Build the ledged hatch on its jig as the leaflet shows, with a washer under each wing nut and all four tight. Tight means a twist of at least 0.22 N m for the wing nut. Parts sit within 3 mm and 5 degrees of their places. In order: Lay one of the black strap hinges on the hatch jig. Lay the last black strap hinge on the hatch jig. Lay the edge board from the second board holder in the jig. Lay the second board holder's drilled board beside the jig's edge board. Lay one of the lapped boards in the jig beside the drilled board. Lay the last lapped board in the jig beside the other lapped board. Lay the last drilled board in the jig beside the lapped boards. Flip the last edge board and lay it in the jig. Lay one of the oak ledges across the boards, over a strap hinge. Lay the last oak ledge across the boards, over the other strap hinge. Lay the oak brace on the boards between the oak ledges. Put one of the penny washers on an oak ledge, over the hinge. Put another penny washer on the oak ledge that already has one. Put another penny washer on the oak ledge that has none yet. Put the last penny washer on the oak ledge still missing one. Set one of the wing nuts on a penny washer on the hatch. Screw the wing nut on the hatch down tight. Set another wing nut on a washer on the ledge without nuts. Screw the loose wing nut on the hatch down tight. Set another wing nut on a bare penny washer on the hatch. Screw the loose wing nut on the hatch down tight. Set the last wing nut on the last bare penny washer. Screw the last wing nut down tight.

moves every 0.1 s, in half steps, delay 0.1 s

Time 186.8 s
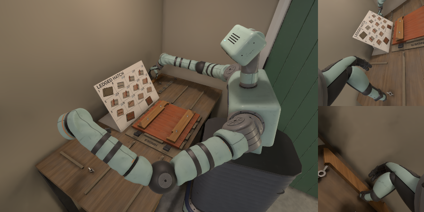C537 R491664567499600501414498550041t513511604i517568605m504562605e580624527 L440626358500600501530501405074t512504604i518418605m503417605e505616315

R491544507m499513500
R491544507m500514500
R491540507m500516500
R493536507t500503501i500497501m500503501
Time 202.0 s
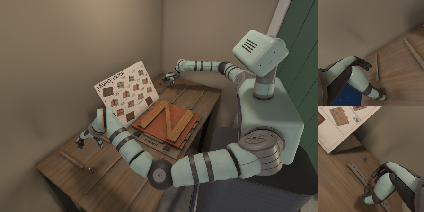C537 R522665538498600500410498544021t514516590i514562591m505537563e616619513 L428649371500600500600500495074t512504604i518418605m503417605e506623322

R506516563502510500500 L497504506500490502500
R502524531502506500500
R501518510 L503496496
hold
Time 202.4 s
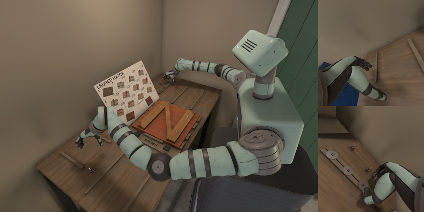C537 R523670556498600501414498552021t514516590i514563591m505537563e611623512 L426652374500600500600500507074t512504604i518418605m503417605e506623327

hold
hold
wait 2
R501494496 L503498496
R501492494 L501498494
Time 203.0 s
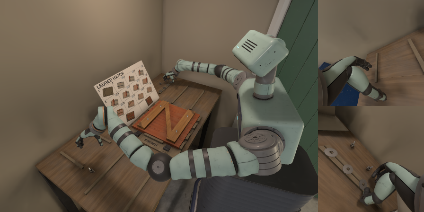C537 R523671556498600501415498552021t514516590i514563591m505537563e611623512 L426652374499600500600501507074t512504604i518418605m503417605e506623327

hold
hold
hold
R500512498
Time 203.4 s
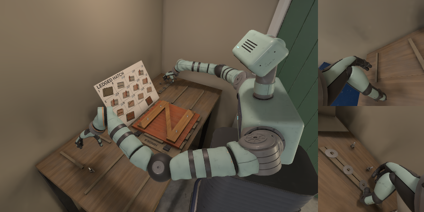C537 R523671556498600501415498552021t514516590i514563591m505537563e611623512 L426652374499600500600501507074t512504604i518418605m503417605e506623327

R500528498
R501528496
R501518496
R502508498
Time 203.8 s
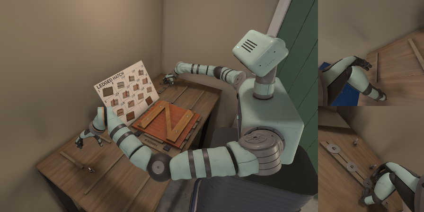C537 R523676556498600501415498552021t514516590i514563591m505537563e610626511 L426652374499600500600501507074t512504604i518418605m503417605e506623327

hold
hold
Rt500503500i500497500
Rt501508500i501492500
Rt500512500i501488500
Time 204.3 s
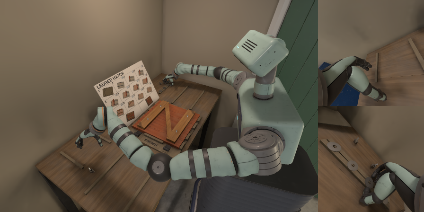C537 R523677556498600501415498552019t514518590i514561591m505537563e610627511 L426652374499600500600501507074t512504604i518418605m503417605e506623327

Rt500510500i501489500
Rt499500500i500499499
Rt500499498i501497497m500500498
Rt500500498m500500497
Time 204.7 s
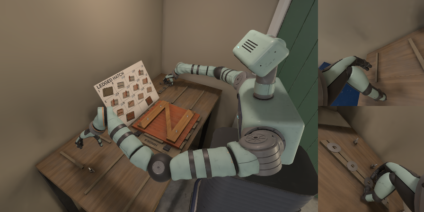C537 R523677556498600501415497552012t514522592i514557593m505537563e610626511 L426652374499600500600501507074t512504604i518418605m503417605e506623327

Rt501503498i501495498
Rt501502500i500497500m500500497
Rm500500497
hold
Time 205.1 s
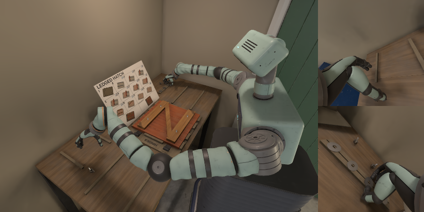C537 R523677556498600501415498552013t514521591i514556591m505537559e610626511 L426652374499600500600501507074t512504604i518418605m503417605e506623327

R501494496t500502499m500500498
R499472490i501496499
R499448480500498502500
R493448449500492500500t500501499i501497499
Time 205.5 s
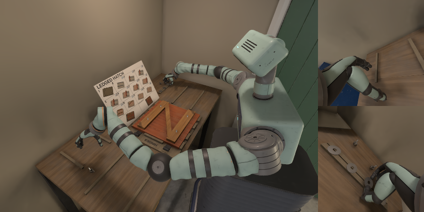C537 R522674554498600501414498552013t515521591i514556592m505537557e610625511 L426652374499600500600501507074t512504604i518418605m503417605e506623327

R487460416500488500500t500502499
R483470399500486500500i500496498
R482480395498486500500t500503499m500500499
R482484395498486498500i500495498m500501498
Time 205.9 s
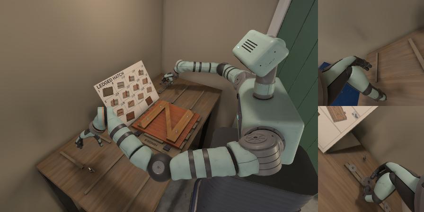C537 R520666539498600502411497545013t515521591i515556592m505537557e614621513 L426652374499600500600501507074t512504604i518418605m503417605e506623327

R482484395498484498500t500504498i501495498
R480484392498484500500m500500498
R480484392498484500500m500500498
R482484395498484500500
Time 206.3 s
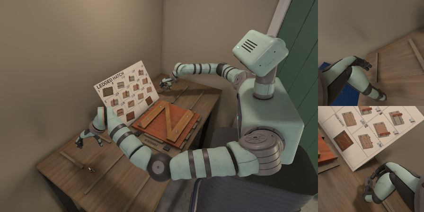C537 R515664516498600501406498535013t515521591i514556592m505538555e613621513 L426652374499600500600501507074t512504604i518418605m503417605e506623327

R482484395498486500500
R482484395498486498500
R482484395498484498500
R482486397498484500500
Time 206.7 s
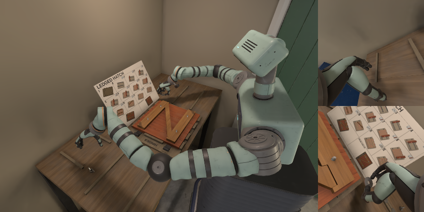C537 R511661490499600501403499523013t514521591i514556592m505537553e605623511 L426652374499600500600501507074t512504604i518418605m503417605e506623327

R483488403498486500500
R488502428500490500500
R494516457500494500500
R498512482t500503499
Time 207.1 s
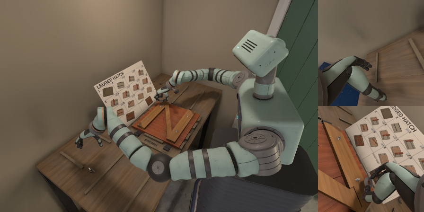C537 R507661472500600501401500514013t514521591i514556592m505537553e594627508 L426652374499600500600501507074t512504604i518418605m503417605e506623327

Rt500501499i500497499m500500501
R502498498m500500502
Rm500500503
hold
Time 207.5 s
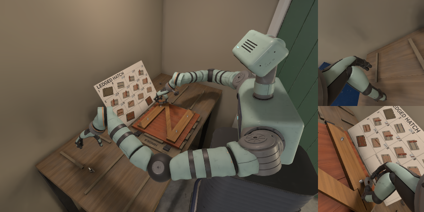C537 R507662471500600500401500513013t514521591i514556592m505537554e593629507 L426652374499600500600501507074t512504604i518418605m503417605e506623327

hold
R502498500
R504498501
hold
R502496500
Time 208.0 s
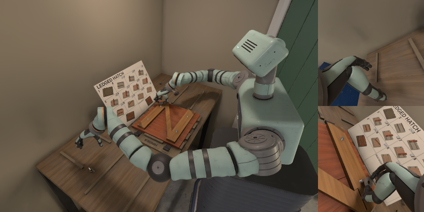C537 R507663471500600500401500513013t514521591i514556592m505537556e593629507 L426652374499600500600501507074t512504604i518418605m503417605e506623327

hold
hold
R500500486
R499502476
R500502482
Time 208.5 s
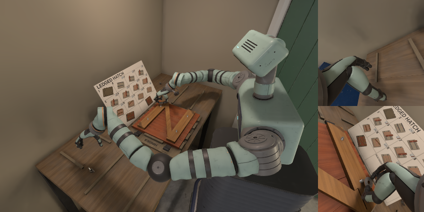C537 R507663471500600500401500513013t514521591i514556592m505537556e593629507 L426652374499600500600501507074t512504604i518418605m503417605e506623327

R501504492
R503504496m500499501
R503502496
R504500499
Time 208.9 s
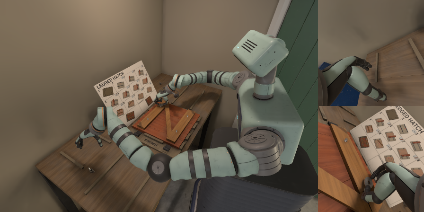C537 R507664468500600500401500513013t514521591i514556592m505537556e592631506 L426652374499600500600501507074t512504604i518418605m503417605e506623327

R504500501
R502498502
R500498502
R498498500
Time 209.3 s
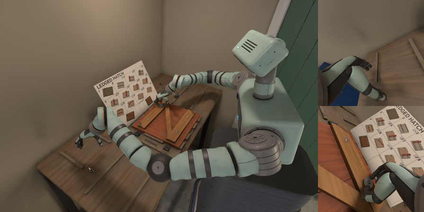C537 R507665468500600500401500513012t515521590i514556592m505536557e592631506 L426652374499600500600501507074t512504604i518418605m503417605e506623327

R498500498t500502500i501496499
R501502496t500502499
R503504496t500503499
R503504496i500497499
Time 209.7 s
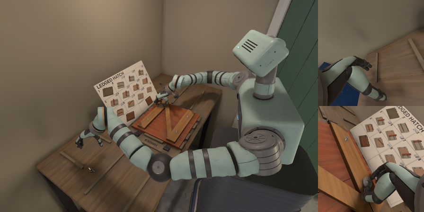C537 R507665468500600500401500513012t514521591i515555592m505536557e592631505 L426652374499600500600501507074t512504604i518418605m503417605e506623327

R503504496t500502499i500498499
Rt501500500i500499500
Rt500499500i501500500
Rt500498500i500501500
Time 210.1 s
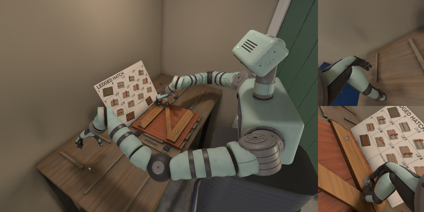C537 R507667468500600500401500513012t514522591i514555592m505536557e592632505 L426652374499600500600501507074t512504604i518418605m503417605e506623327

Rt500497500i500502500
Rt500496500i499505500m500500501
R502496500i499505500m500500503
Ri499504499m500500504
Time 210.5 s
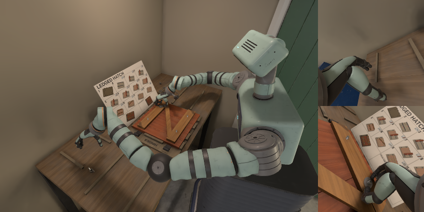C537 R507667468500600500401500513016t514519591i514557592m505536557e592632505 L426652374499600500600501507074t512504604i518418605m503417605e506623327

Rm500500504
hold
hold
hold
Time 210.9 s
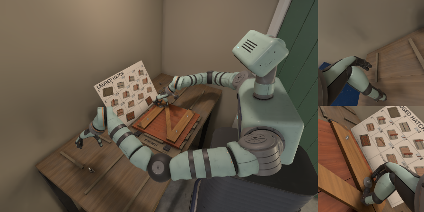C537 R507667468500600500401500513019t514517591i514561591m505536562e592632505 L426652374499600500600501507074t512504604i518418605m503417605e506623327

R504474503t500499500i500501500
R508452513500502500500
R523458541500504500500i500501500
R535474569500506500500
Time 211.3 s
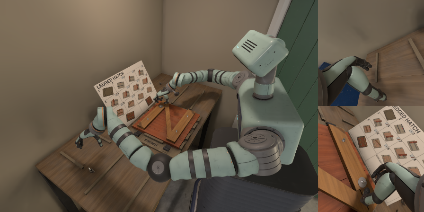C537 R508661471500600500401500514020t514516591i514562591m505536562e593629507 L426652374499600500600501507074t512504604i518418605m503417605e506623327

R541488584500508500500
R543498588500508500500e568478517
R541504588500508500500
R538506590500510500500
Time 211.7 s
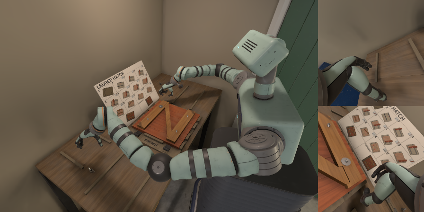C537 R517660489499600500402499520021t514516591i514562591m505536562e607622512 L426652374499600500600501507074t512504604i518418605m503417605e506623327

R530506591502512500500
R522506594502514500500
R510508594502516502500
R499510595502518502500
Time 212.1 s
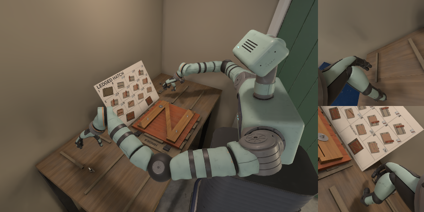C537 R522662511499600500404499529021t514516591i514562591m505536562e618616514 L426652374499600500600501507074t512504604i518418605m503417605e506623327

R489512593502520500500
R480514592502522500500
R474514587502522502500
R475516579502522502500
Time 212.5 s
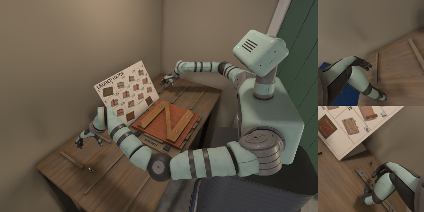C537 R519665532498600500410499544021t514516591i514562591m505536562e616619513 L426652374499600500600501507074t512504604i518418605m503417605e506623327

R483522554504516501500
R490526527504508501500
R497516508
hold
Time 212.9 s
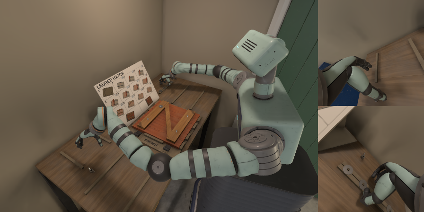C537 R515671543498600501415498552021t514516591i514562591m505536562e608624512 L426652374499600500600501507074t512504604i518418605m503417605e506623327

R501496496
hold
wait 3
R501494496
hold
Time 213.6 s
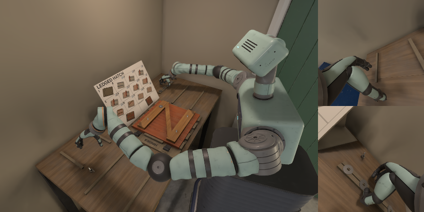C537 R515671543498600501415497552021t514516591i514562591m505536562e608625511 L426652374499600500600501507074t512504604i518418605m503417605e506623327

hold
hold
R503512496
R501526496
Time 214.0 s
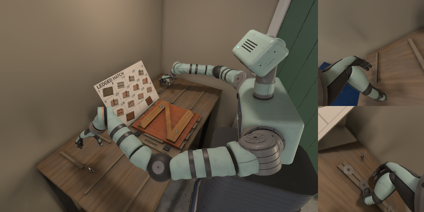C537 R515671543498600501415497552021t514516591i514562591m505536562e608624511 L426652374499600500600501507074t512504604i518418605m503417605e506623327

R500526498
R502518498
R503508496
hold
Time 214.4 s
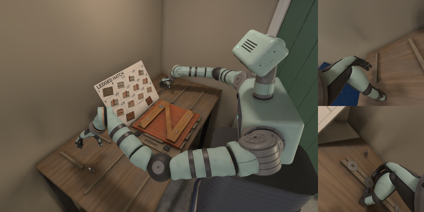C537 R515677543498600501415497552021t514516591i514562591m505536562e608627510 L426652374499600500600501507074t512504604i518418605m503417605e506623327

hold
Rt500503500i500497500
Rt501509499i501492500
Rt501512499i501488500
Rt501510500i501489500
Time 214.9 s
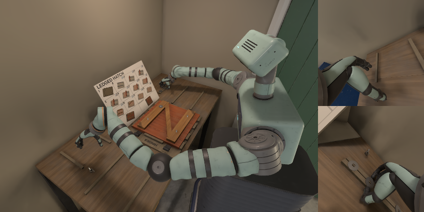C537 R515678543498600501415497552017t514519591i514559592m505536562e608628510 L426652374499600500600501507074t512504604i518418605m503417605e506623327

Rt500498500i500499499
Rt500499498i501497497m500500499
Rt500500498m500500497
Rt500503498i501495498
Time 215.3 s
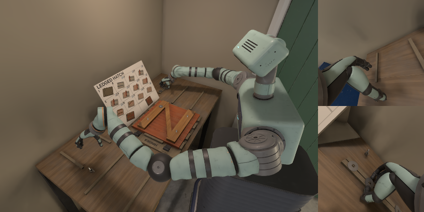C537 R515677543498600501415497552013t514521590i514556591m505536561e607628510 L426652374499600500600501507074t512504604i518418605m503417605e506623327

Rm500500497
R502496498t500503499m500500497
hold
R502492498m500500498
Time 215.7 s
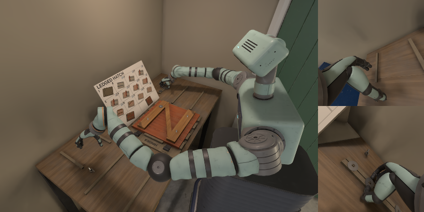C537 R515677543498600501415497552013t514521590i515556591m505537557e608628510 L426652374499600500600501507074t512504604i518418605m503417605e506623327

R501472496
R501446492
R501424478
R498416457500498500500
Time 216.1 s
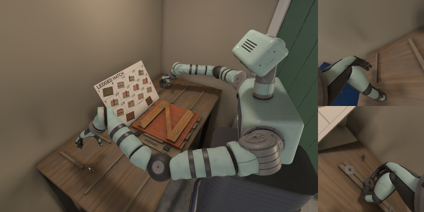C537 R515670542498600501415497552012t514522590i514556592m505536556e608625511 L426652374499600500600501507074t512504604i518418605m503417605e506623327

R495432433500496500500m500501499
R492456412498494500500
R491476404498494498500t501504499i501494498m500501498
R491490400500494498500m500500498
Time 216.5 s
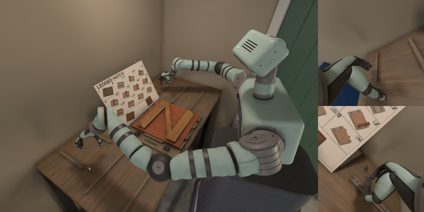C537 R513658526498600501413497549012t514522590i515555591m505537555e610618513 L426652374499600500600501507074t512504604i518418605m503417605e506623327

R490498396500492500500t500504499m500500498
R488498395498492500500
R486498397498492500500
R481496399498490500500
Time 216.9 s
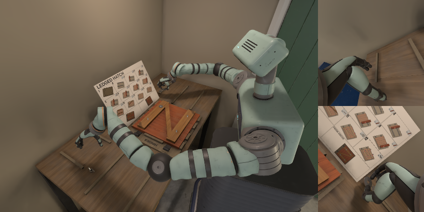C537 R511658506498600502411498545012t514522591i515555592m505537553e606620512 L426652374499600500600501507074t512504604i518418605m503417605e506623327

R479496400498488500500
R477498400498488498500
R473498402498488498500
R469498403500488500500
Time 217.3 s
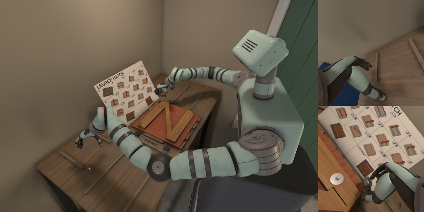C537 R505658482499600501407499537012t514522591i515555592m505537553e595625509 L426652374499600500600501507074t512504604i518418605m503417605e506623327

R464498404500486500500
R462498406498484500500
R462498406498484500500
R462498408500484500500
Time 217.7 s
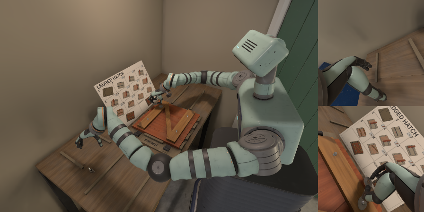C537 R498658463499600500404499528012t514522591i515555592m505537553e580629501 L426652374499600500600501507074t512504604i518418605m503417605e506623327

R460498408500484500500
R463500414498484500500
R476512440498490500500
R488522468500494502500
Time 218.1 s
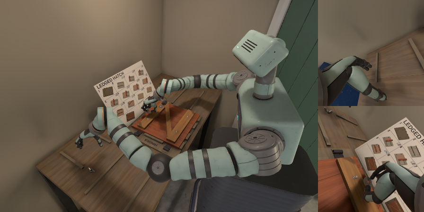C537 R488659441501600500401501515012t514522591i515555592m505537553e566631489 L426652374499600500600501507074t512504604i518418605m503417605e506623327

R498514488
hold
R502498500
hold
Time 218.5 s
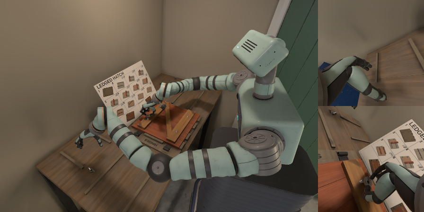C537 R487662439500600500401500513012t514522591i515555592m505537553e564633486 L426652374499600500600501507074t512504604i518418605m503417605e506623327

R502498498
R501500490
R500502484
R502504488
R503504496
